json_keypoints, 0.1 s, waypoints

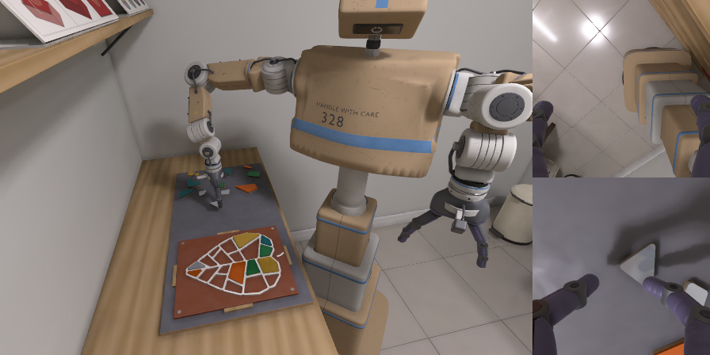R 174 -471 54, -1 1 -100, -69 -72 0, 41, tips 0 -29 146, 0 28 147. L 324 260 285, 0 0 -100, 0 -100 0, 126, tips 0 75 146, 0 -74 147. Base. Camera 868 157 753, -72 -42 -55, -49 87 -3
{"right": {"points": [175.0, -471.7, 173.9, 195.3, -449.0, 54.0, 153.1, -492.9, 53.9], "thumb": [0.0, -29.2, 145.9], "index": [0.0, 28.3, 146.6]}, "left": {"points": [324.0, 259.8, 404.8, 323.9, 186.7, 284.8, 323.6, 332.8, 284.7], "thumb": [0.0, 74.6, 146.0], "index": [0.0, -74.0, 146.6]}, "base": [0.0, 0.0, 0.000]}

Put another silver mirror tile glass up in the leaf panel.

{"right": {"points": [167.5, -488.3, 171.9, 187.3, -465.0, 52.0, 148.4, -511.5, 51.9], "thumb": [0.0, -29.3, 145.9], "index": [0.0, 28.4, 146.6]}, "left": {"points": [324.6, 261.0, 404.4, 324.5, 187.9, 284.5, 324.2, 334.0, 284.3]}, "base": [0.1, 0.1, 0.000]}
